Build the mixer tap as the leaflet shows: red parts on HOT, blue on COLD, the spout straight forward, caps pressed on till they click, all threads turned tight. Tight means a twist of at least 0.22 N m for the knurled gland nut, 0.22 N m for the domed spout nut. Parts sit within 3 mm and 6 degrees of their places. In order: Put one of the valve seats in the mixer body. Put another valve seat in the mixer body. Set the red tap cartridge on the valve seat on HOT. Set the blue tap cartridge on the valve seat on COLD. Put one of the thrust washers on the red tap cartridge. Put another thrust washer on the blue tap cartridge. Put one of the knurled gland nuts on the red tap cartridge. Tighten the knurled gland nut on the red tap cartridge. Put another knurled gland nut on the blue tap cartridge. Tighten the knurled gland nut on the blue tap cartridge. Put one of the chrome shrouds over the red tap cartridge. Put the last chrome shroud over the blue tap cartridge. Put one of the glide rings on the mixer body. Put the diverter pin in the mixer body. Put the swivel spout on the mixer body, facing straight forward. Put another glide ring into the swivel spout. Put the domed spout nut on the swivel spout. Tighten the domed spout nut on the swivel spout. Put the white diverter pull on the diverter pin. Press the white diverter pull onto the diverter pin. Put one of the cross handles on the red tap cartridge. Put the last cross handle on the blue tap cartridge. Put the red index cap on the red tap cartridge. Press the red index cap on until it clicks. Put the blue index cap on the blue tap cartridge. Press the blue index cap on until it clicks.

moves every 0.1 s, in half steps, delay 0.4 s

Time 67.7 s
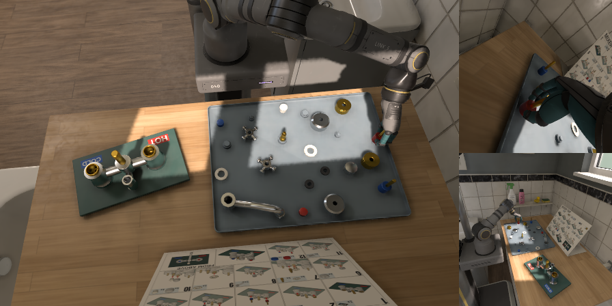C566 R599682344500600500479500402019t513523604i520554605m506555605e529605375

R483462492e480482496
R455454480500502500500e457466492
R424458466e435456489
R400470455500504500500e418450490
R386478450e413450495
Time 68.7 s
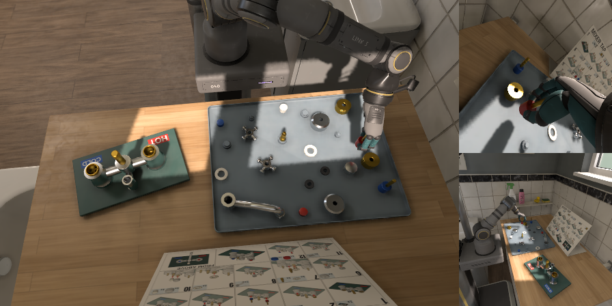C566 R578672334501600499477500403019t513523604i520554605m505554605e510593373

R376484458500506500500e430464539
R375484464e436466545
R374482469500506502500e443466551
R374482476
R373484482500506500500
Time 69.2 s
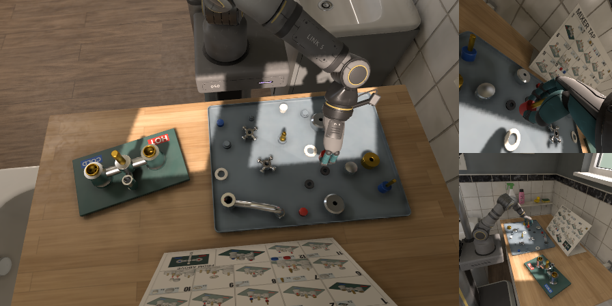C566 R551669323501600500473500404019t513523604i520554605m505554605e492584379

R372484487
R370484495502506500500e478472571
R370484501e488474571
R371486508502506502500e501476570
R372486512500506502500e517476569
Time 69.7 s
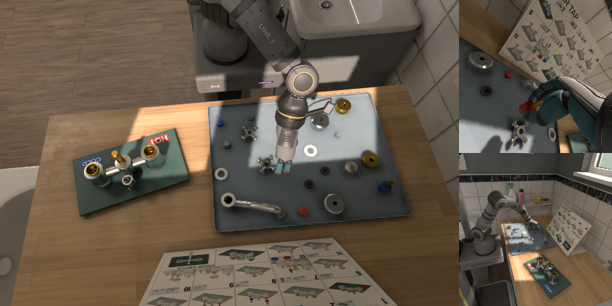C566 R522665318501600499470500405019t513523604i520554605m505554605e482576393

R373486518500506500500e527480563
R374486521t500512497e525486555
R378488522500504500500e492494543
R378488524500506502500e454504539
R374486523500506500500e427512541
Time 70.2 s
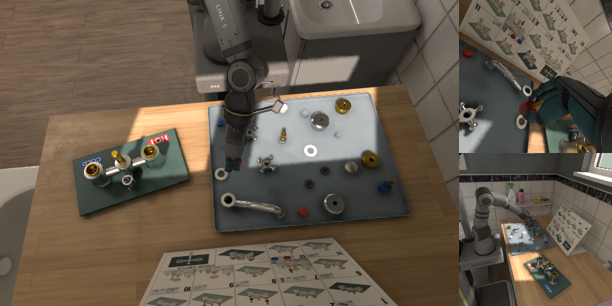C566 R494662320500600500466500406019t513523604i520554605m505554605e483571409

R371484524500506500500e420518545
R371484524500506500500e422524546
R377486526e426528545
R384488523502506502500e435530541
R410500517e453524524
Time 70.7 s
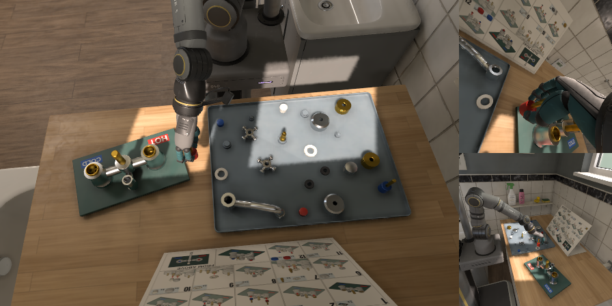C566 R467659326501600499463500407019t512523604i520554605m505554605e474572419

R440514511e474516506
R472518506e490506498
R489510502e499500496
hold
hold
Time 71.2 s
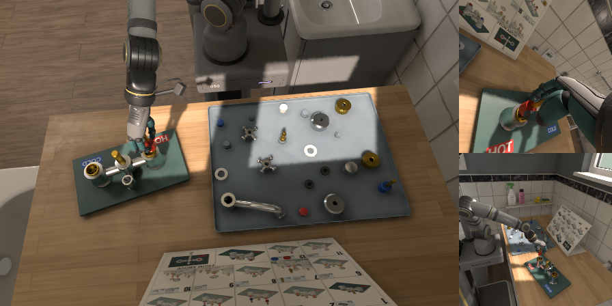C566 R444658331500600500460500408019t512523604i520554605m505554605e461577426

R500500498
hold
R501502496
R501504494
R501508494
R499510496
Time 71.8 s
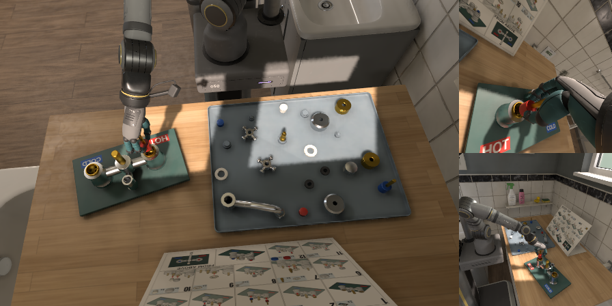C566 R442659331500600500460500408019t512523604i520554605m505554605e460577426

R498512498
R500512498
R500512498
R500514500
R500514500
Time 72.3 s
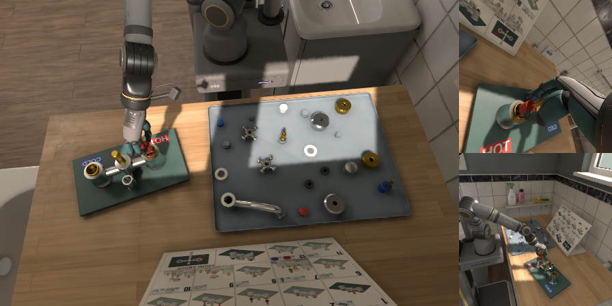C566 R442661330500600500460500408019t512523604i520554605m505554605e461577424

R500512500
R498498498
hold
R500492500
R500498500
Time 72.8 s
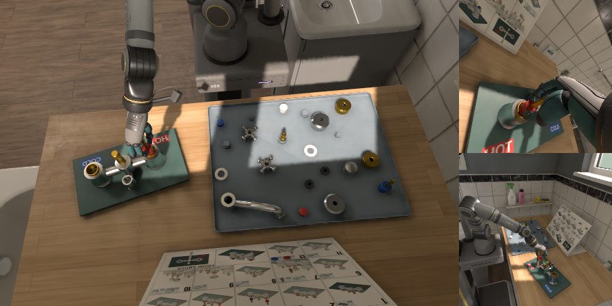C566 R443664330500600500460500408019t512523604i520554605m505554605e461577422

hold
hold
hold
hold
hold
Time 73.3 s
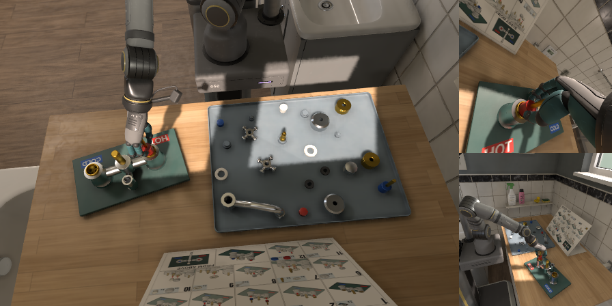C566 R442663330500600500460500408019t512523604i520554605m505554605e461577422

R500504500
R500508500
R500510498
R498510498
R498508498
R500508500
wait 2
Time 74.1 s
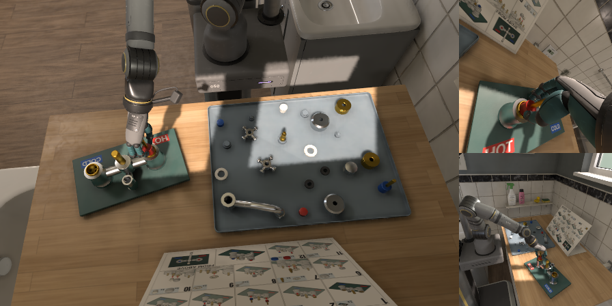C566 R443664330500600500460500408019t512523604i520554605m505554605e461577421

hold
hold
R498500498
Rt501509498i499496499m500496499
Rt500503500i500499500m500499500
Rt500499500i500501500m500501500
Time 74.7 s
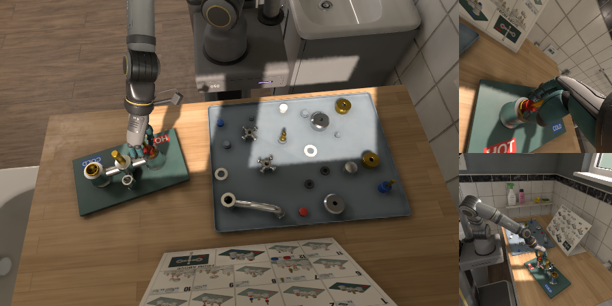C566 R443666330500600500460500408019t512523604i520554605m505554605e462577421

Rt500499500i500501500m500501500
Rt500498500i500502500m500502500
Rt500498500i500503500m500503500
Rt500497500i500505500m500505500
hold
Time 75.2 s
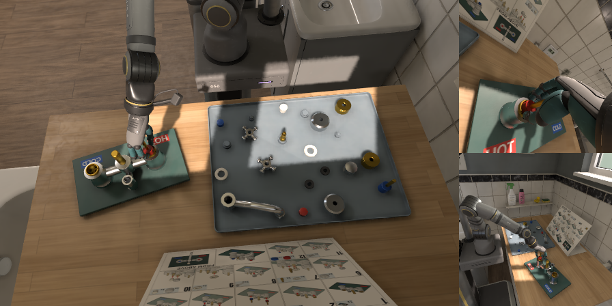C566 R442666330500600500460500408022t512521604i520555605m505555606e461577420

hold
hold
R502502500i500501500m501501500
hold
hold
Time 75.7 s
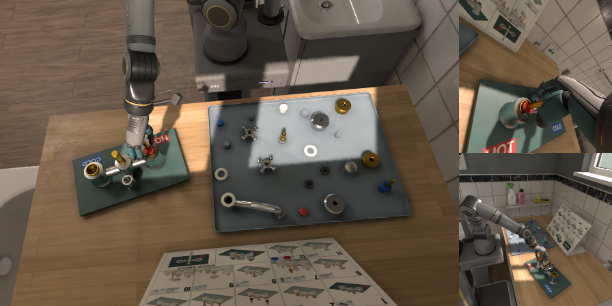C566 R442666330500600500460500408030t512518604i520560605m505560606e461577420

hold
R500478498
R502454498500498498500
R507422497500492498500
R519406498500486500500e473520555
R551416491500482500500
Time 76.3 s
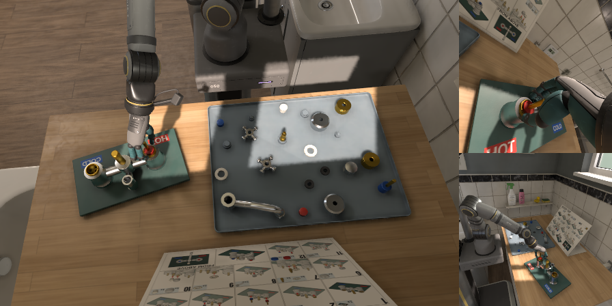C566 R443665330499600500460500408031t512517604i520561605m506561606e462577421

R587442487500482500500
R615476483500482500500
R625500481500482500500
R630512480500480498500
R630516480500480498500
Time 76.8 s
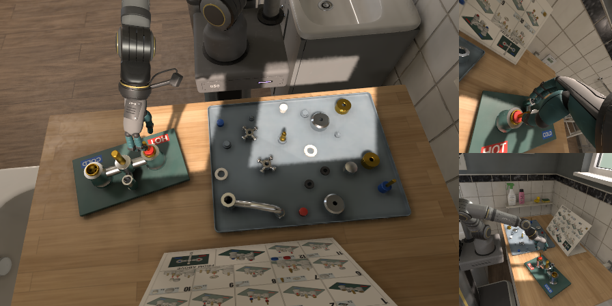C566 R451648329500600500469500405031t512517604i520561605m506561606e459579430

R630516480500480498500
R630516480500482500500
R630516480500482500500
R627516482500482500500
R615514483500482498500
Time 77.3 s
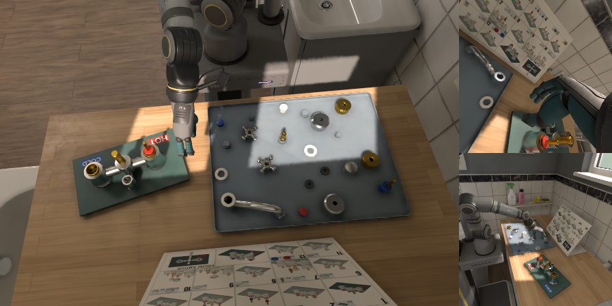C566 R479650325500600500483500401031t512517604i520561605m506561606e467574423

R602512484500484498500
R596510485498486498500e550498468
R598508485498486500500e522506458
R602508484498484500500e498512444
R609512482500484500500
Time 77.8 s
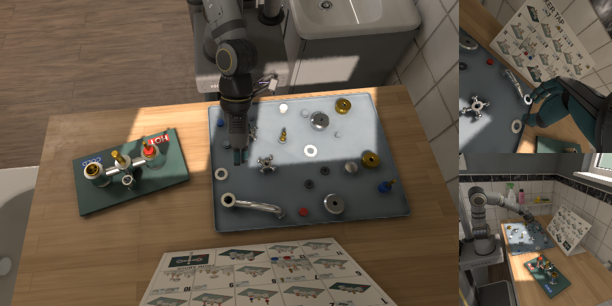C566 R506653321500600500497500400031t512517604i520561605m506561606e483570413

R619516482500482500500
R627518482500482500500
R631516482500480500500
R632516481498480498500e528546412
R631514482498480498500e537552416
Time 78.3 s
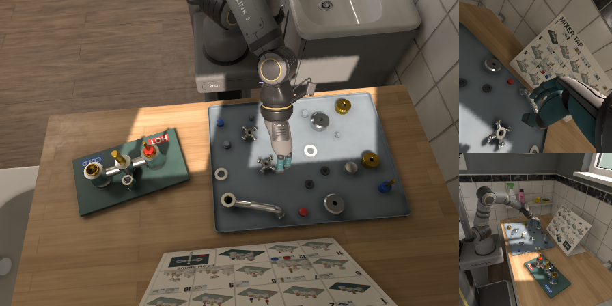C566 R530656317500600500508500400031t512517604i520561605m506561606e484573400

R631514482498480498500
R631514482498480500500
R631514482498480500500
R629514482500480498500
R625512483500482498500
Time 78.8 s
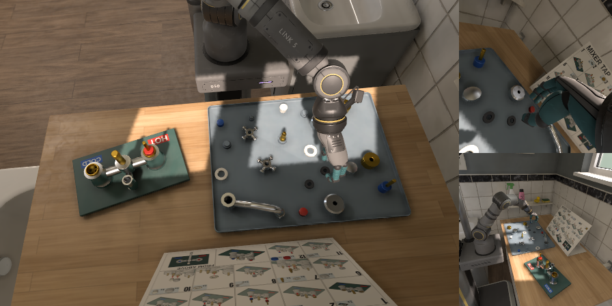C566 R559660312500600500523500403031t512517604i520561605m506561606e491583380

R619512484498482498500e579574467
R595516487498484498500
R561524491498488498500
R530520494
hold
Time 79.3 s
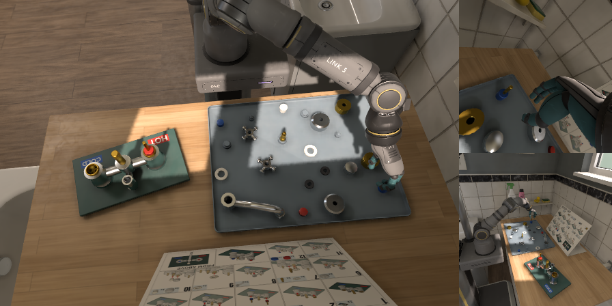C566 R587663308499600500536501407031t512517604i520561605m506561606e509598369

hold
R498498500
hold
hold
hold
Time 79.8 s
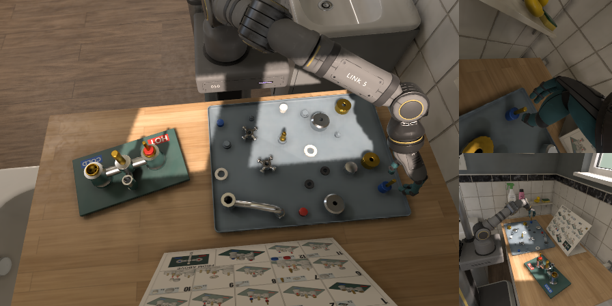C566 R596667307500600500541500409031t512517604i520561605m506561606e515605367

hold
R496496501
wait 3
R500510502
R501522504
R501536504
R500542502
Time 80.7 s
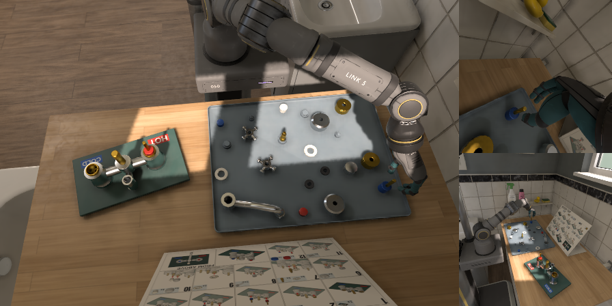C566 R595667307500600500541500409031t512517604i520561605m506561606e514605367

R498546500
R498548500
R498544500
R498536500
R498520500
